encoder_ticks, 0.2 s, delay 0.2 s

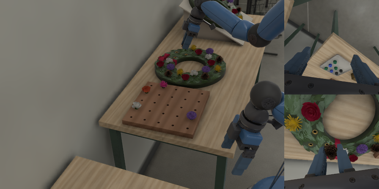R joints 56 28 79 16 -95 -49, 444 -651 846, 34 -2 -94, 7 100 0, 27. L joints -14 1 127 -4 -110 12, 454 137 887, 30 0 -95, 0 100 0, 94. Torso joints 636. Base. Camera 716 800 1618, -2 -81 -58, -99 8 -7
2689,2369,2947,2230,971,1485,27,1884,2056,3487,1997,793,2187,94,636,0,0,2048

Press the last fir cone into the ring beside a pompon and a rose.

2726,2420,2837,2235,1020,1434,25,1885,2056,3487,1997,793,2187,94,636,0,0,2048
